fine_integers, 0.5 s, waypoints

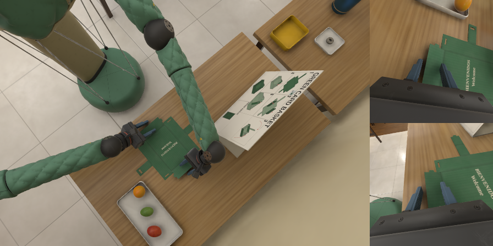R 639 -210 803, 31 72 -62, 94 -32 10, 45. L 885 -292 803, -27 -56 -78, -94 33 10, 45. Camera 847 -244 1759, -7 14 -99, 87 49 0
63864,-21040,80308,-19916,-14919,-10529,4477,88521,-29214,80267,14945,-20249,4030,4450

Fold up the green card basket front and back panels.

64327,-21294,80184,-19914,-14914,-10516,4477,88075,-29182,80190,15054,-20217,3999,4450
